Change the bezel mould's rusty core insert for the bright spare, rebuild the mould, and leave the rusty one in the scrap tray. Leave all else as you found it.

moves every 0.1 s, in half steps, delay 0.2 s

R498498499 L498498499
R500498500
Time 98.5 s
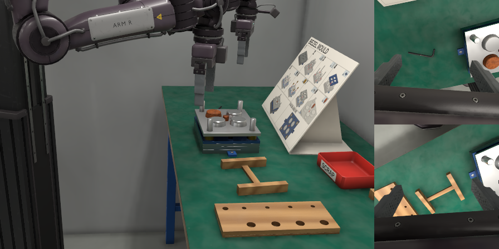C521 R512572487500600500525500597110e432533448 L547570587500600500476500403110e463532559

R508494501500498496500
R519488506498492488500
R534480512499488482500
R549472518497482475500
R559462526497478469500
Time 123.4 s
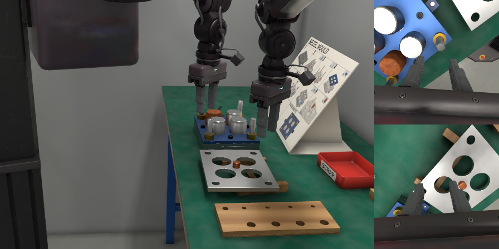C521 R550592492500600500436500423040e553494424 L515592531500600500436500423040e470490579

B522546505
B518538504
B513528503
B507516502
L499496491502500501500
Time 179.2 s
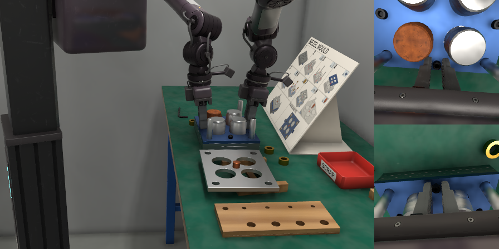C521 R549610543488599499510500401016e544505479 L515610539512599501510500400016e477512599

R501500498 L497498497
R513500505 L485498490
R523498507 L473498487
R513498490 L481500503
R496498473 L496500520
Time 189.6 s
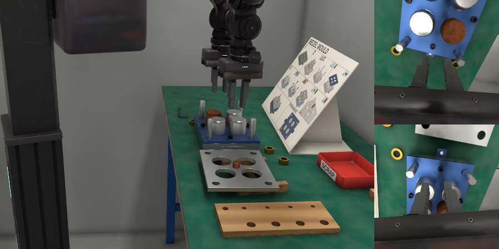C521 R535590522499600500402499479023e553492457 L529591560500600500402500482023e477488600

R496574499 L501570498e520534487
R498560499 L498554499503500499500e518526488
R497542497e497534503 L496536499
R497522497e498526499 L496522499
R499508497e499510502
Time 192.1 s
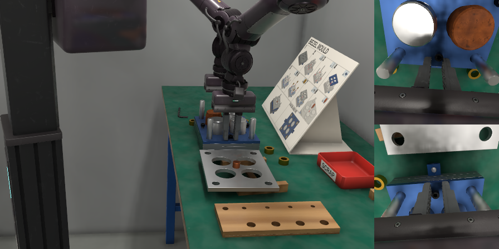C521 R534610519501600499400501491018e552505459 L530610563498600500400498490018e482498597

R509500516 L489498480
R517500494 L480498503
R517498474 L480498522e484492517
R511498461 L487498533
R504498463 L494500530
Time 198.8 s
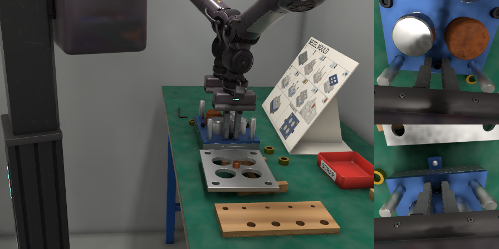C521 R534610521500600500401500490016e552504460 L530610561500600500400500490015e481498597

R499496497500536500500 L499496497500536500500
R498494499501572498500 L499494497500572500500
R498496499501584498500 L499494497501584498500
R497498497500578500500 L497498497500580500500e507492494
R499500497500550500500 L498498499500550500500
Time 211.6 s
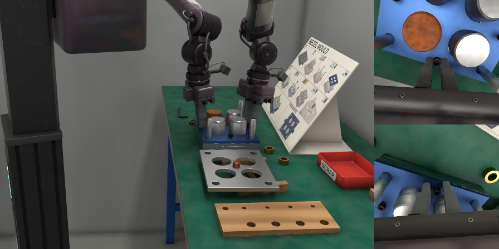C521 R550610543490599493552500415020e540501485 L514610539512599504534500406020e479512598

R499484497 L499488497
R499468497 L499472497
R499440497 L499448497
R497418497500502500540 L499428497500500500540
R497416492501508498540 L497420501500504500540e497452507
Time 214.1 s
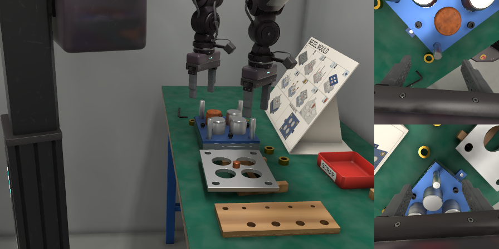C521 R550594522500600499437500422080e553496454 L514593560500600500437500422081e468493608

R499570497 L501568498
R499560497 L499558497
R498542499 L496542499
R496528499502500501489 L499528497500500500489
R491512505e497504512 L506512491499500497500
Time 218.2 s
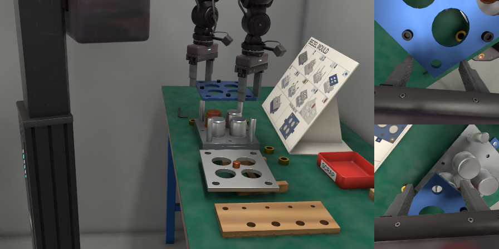C521 R549590555500600498438499422074e552494488 L514590592499600501438500421074e468492640

B522550500
B519543500
L522484472494500489500 B516535500
B511525500
B506513500
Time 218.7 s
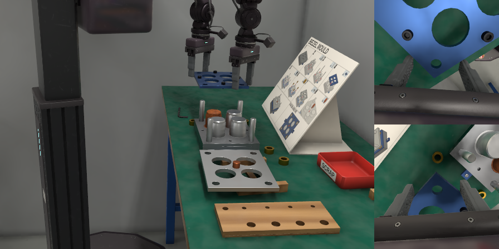C521 R548590584500600498437499422074e551494515 L513591621499600500438500422074e467492668

hold
hold
hold
hold
hold
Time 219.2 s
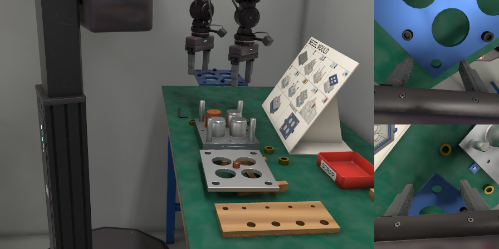C521 R548590586500600499437499422074e551494519 L513590623499600501438500422074e467492671

hold
hold
hold
hold
R474498522 L521494474
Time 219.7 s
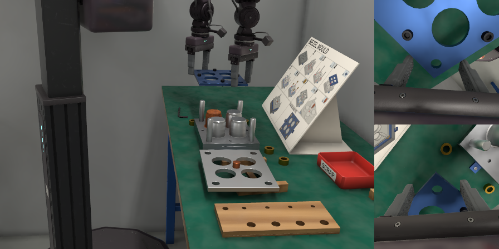C521 R548590587500600498437499422074e551494519 L513590624499600501438500422074e467492672

R474510522 L522506477
R475530524 L522526478
R475548524 L523544479
R476558523 L522554477
R476560523 L522558477
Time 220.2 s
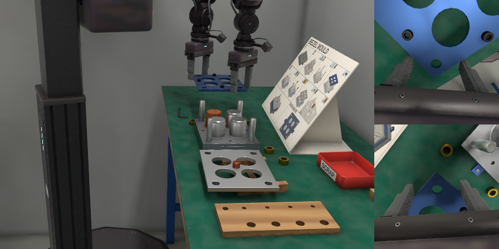C521 R548598587500600499437499422074e551498521 L513599624499600501438500422074e468496671

R474558522 L520554476
R474550522 L520544476e513524490
R474534522 L522530477
R476520523 L522516477
R476514523 L522510477
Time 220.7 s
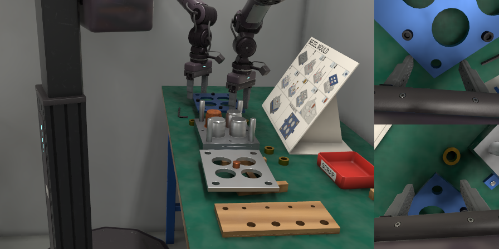C521 R548615587500600499437499422074e550508524 L513615624499600501438500422074e471505669

R474512522 L522508477
R476508523 L522506477
R476506523 L522502477
L522496477
hold
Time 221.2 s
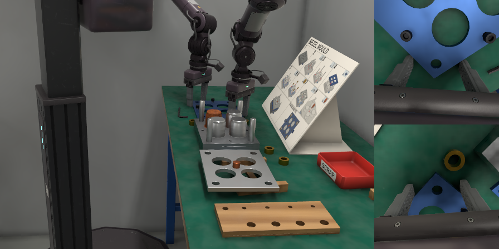C521 R548620587500600499437499422074e549511525 L513620624500600501438501422074e472508668

hold
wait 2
R481496516506498507510 L515494484494502493510
R488496508505500504500 L509494493495502496500
R496496500504500501500 L502492501498504499500
R502492490500502500500 L495492507500504500507
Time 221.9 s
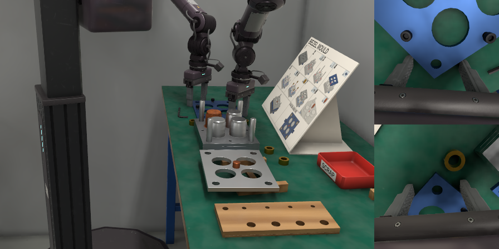C521 R547620587500600500437500422079e549511525 L513620624500600500438500422073e472508668

R507482488e504482495 L490492509
R502466494 L495488502
R499440497 L498478499
R499418497 L499470497
R497404497 L499462497e499478504
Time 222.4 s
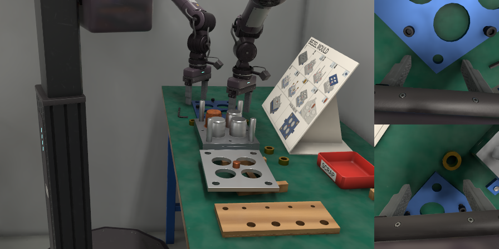C521 R548613586500600500437500423084e550506522 L513617625500600500436500423080e470506669

R493400491499500497482 L497458497e499474504
R479416466496500494500e503440477 L498456499e497474503
R463440438491500490500e502440475 L499454497
R453466419488500487500e500452474 L497454497
R450484411488500487500e495456485 L499456497
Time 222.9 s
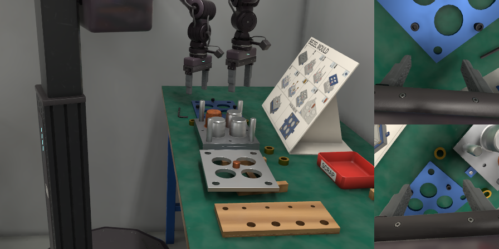C521 R544590579504600497437500423069e552491515 L513606625500600500436500423080e468499671

R448494410486500486500e495462496 L499456497
R447500412487500484500e493464512 L499456497
R448510415488500487500e491482522 L498462499
R453516423488500487500 L499468497
R467516444491500490500 L499478497
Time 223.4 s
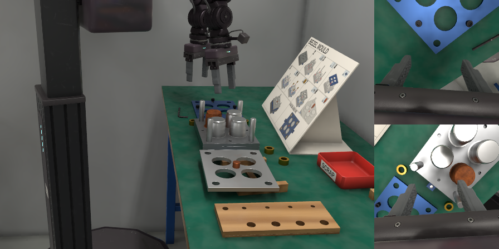C521 R529589556518597486437500423066e550481515 L512595625500600500436500423080e466494672

R479512466495498496500e496500522 L499486497
R490506483
R496502494498500499500
R498500499
L498498499
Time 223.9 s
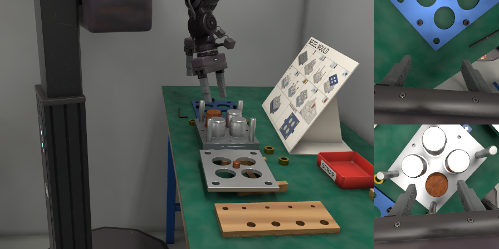C521 R524592547523596481437500422066e550482519 L513592624500600500436500423080e466492672

hold
hold
R496512500
R495530502
R497548503
R499558502500500500492
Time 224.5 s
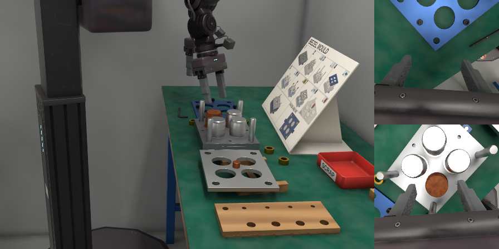C521 R524594547523596481437500422066e550484521 L512592624500600500436500423080e466492672

R497550501
R498534499
R499516497
hold
hold
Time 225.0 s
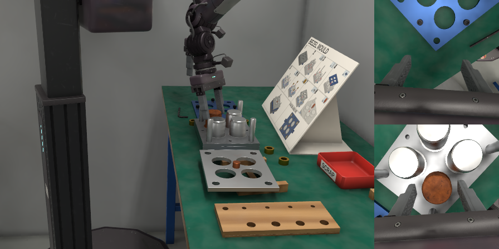C521 R524606548523595481437499422065e550493525 L513592625500600500436500423080e466492672

R498498499500500500472
hold
hold
hold
hold
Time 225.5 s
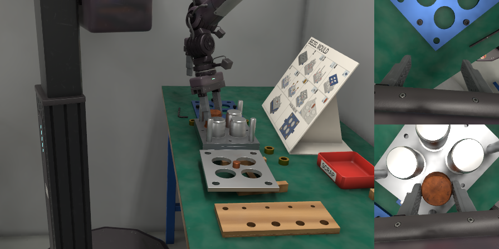C521 R524606548523596481437500422048e550493525 L513592624500600500436500423080e466492672

hold
R498484499
R498466499e498470495
R500434500
R498404499
R501392496e491412464
R509400488501500498500e481404460
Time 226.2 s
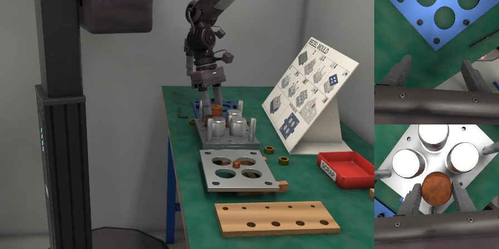C521 R524597548522596481437499422048e549483521 L513592625500600500436500423080e465492673

R537432467e486430428
R564468444e496470393
R578488430500502500500e497500374
R579494426
R574494424
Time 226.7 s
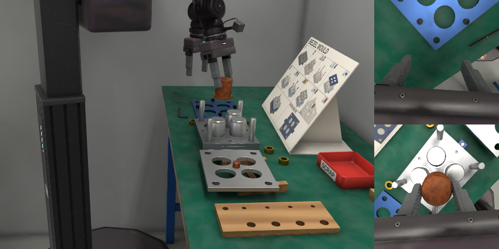C521 R534579540523596481437500422048e547469498 L512592625500600500436500423080e466492672

R569494424
R564494422
R561496419e456548390
R561502419e451564396
R562510419e451572413
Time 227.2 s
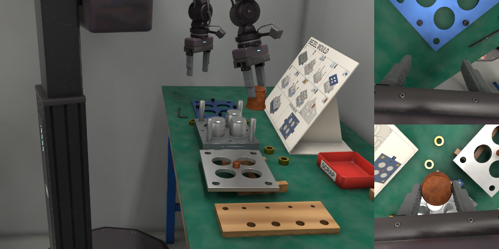C521 R554580518523596482437500423048e537477465 L513591624500600500436500423080e466492672

R565518423e452568431
R566524427e462552455
R571524436e481538477
R580520446501502498500e498520495
R590514463e520508515
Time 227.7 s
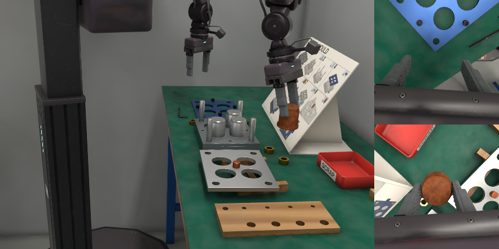C521 R572586496522596481436500423048e525494448 L513592624500600500436500423080e466492672

R599506479e540496535
R604498494
R602494504
R576514509
R545536507e537522547 Le505500498
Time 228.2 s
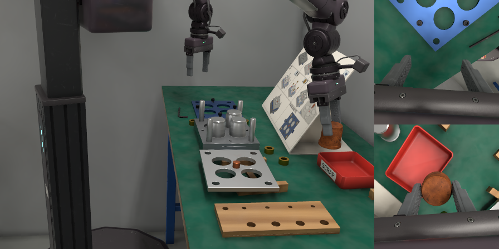C521 R598591487522596481436500423048e533493456 L513592624500600500436500423080e465492673

R517540505
R504528506
R498510506
L497500503500498500500
L497500503
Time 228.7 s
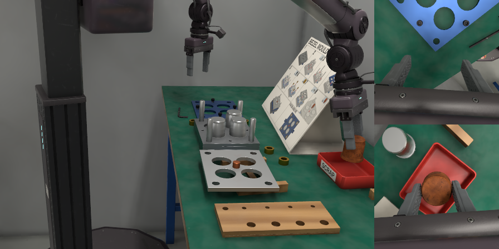C521 R607600487522596481436500423048e538497462 L513591624500600500436500423080e465492673

hold
hold
hold
R497492503
R496490505
hold
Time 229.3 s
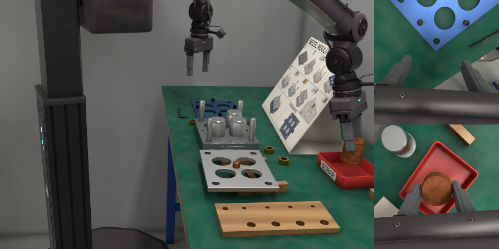C521 R607601488522596481436500423048e538497462 L513592624500600501437500422080e466492672

hold
hold
R496506500
R496522500
R496532499
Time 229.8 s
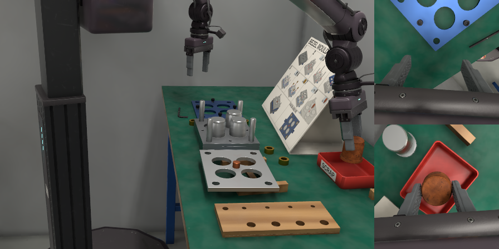C521 R607601488523596482436500423048e539498463 L513592624500600500437500422080e466492672

R496534499
R496526499
R496518500498500499521
R496506500
R496500500500500500500
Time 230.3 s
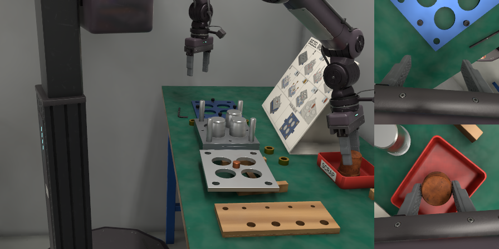C521 R607611488523596481436500423048e541501466 L513592624500600501437500422080e466492672

hold
hold
hold
hold
R496496500
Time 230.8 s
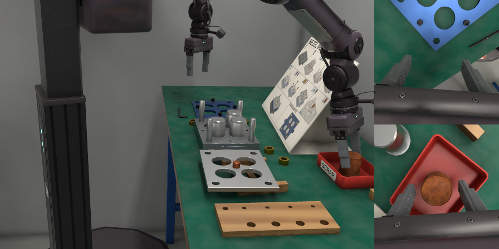C521 R607611488522596481436500423069e541502466 L513592624500600500437500422080e466492672

R496494500
R497482501
R500466500
R509444499
R522430500
R553450502
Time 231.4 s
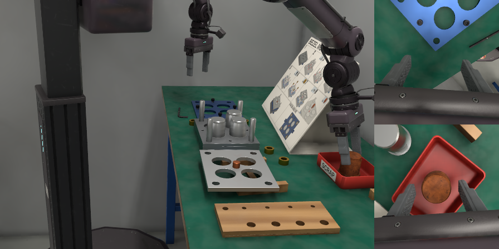C521 R607606488522596481436500423069e539499464 L513592624500600500437500422080e466492672

R584482499500498500500e542500573
R595500499
R591502500
R564502502498498499500
R539500500
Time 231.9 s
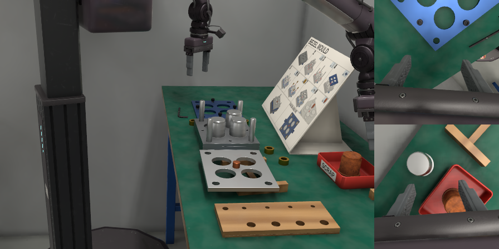C521 R627599487522596482437500423069e548501481 L513592624500600500437500422080e466492672

R515498500
R501498498501500498500
R496498499
hold
hold
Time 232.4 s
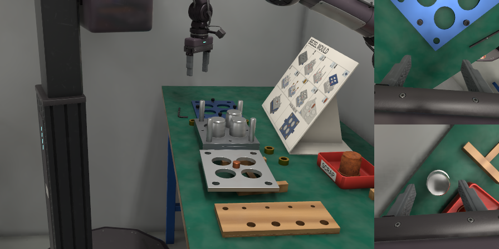C521 R635599487523596482437500422069e550504489 L513592624500600500437500422080e466492672

R496508500
R494520498500500500490
R494536498
R494548500
R496544500
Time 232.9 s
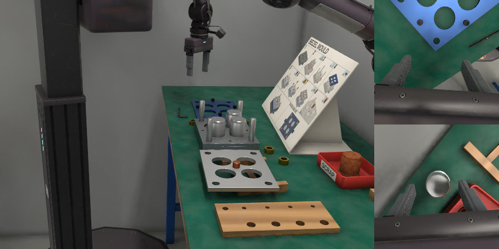C521 R635603487523596482437500422069e550508492 L513592624500600500437500422080e466492672

R496528500
R493512501
hold
hold
R494494500501500498472
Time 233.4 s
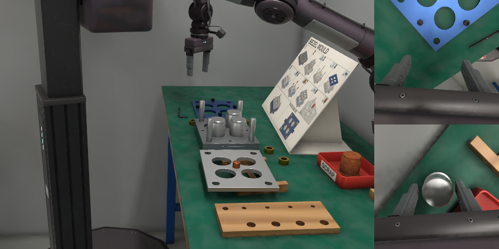C521 R635612487522596482437500422059e550515497 L513592624500600500437500422080e466492672

hold
hold
hold
hold
hold
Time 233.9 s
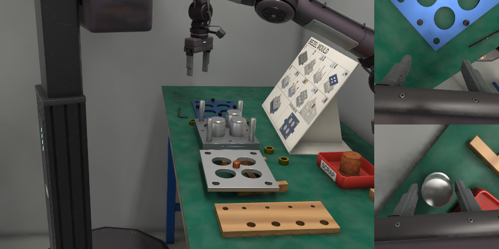C521 R635612486523596482437500422047e550514496 L513592624500600500437500422080e466492672

hold
hold
R495482502
R495464502
R496430499498500499500
R490400498
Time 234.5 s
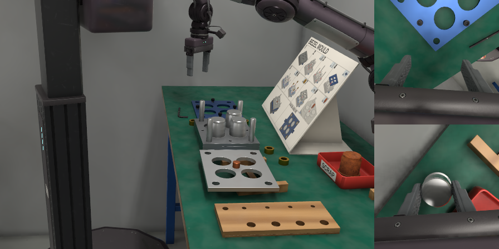C521 R635610487523596482437500422047e550512494 L513592624500600500437500422080e466492672

R470398501
R444418501
R418452500
R400480501e461474420
R392494502
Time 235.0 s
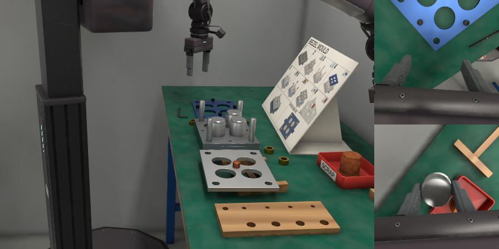C521 R625590487523595481437500422047e545496473 L513591624500600500437500422080e466492672

R390494505
R391492504
R391492504
R391492508
R395490516
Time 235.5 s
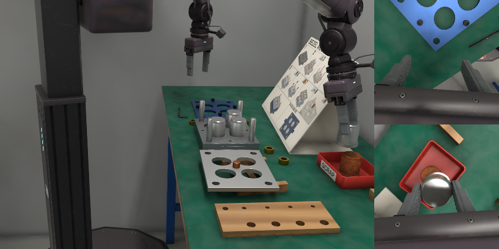C521 R596590487523595481437500422047e530495453 L513592624500600500437500422080e466492672

R399484531
R404480546
R413474560
R422472570e535484531
R427470574e550478548
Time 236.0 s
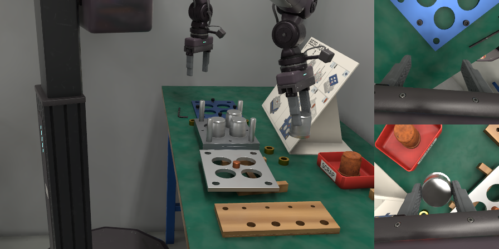C521 R570586497523595482437500422047e524496447 L513592624500600501437500422080e466492672

R428472577e557468562
R426476578e561458574
R426478578e562452592
R424482577e559440610
R426484578e551430630
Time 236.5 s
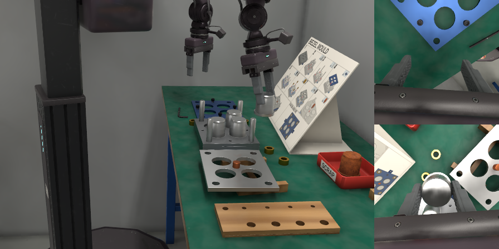C521 R551581518523596482437500422047e539487464 L513592624500600501437500422080e466492672

R426488578e538432647
R424492577e521440653
R424496577e506458651
R427500574500502500500e495472642
R445522556e489492618
